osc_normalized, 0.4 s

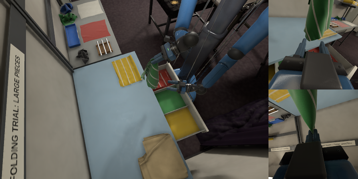R 520 -132 1201, 64 -50 -58, 61 79 0, 6. L 454 -3 946, 45 -88 -17, -89 -45 0, 48. Base. Camera 923 110 1826, -28 -30 -91, -67 74 -4

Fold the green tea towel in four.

[0.000, 0.000, 0.000, 0.000, 0.000, 0.000, 1.00, 0.000, 0.000, 0.000, 0.000, 0.000, 0.000, -0.02, 0.000, 0.000, 0.000]
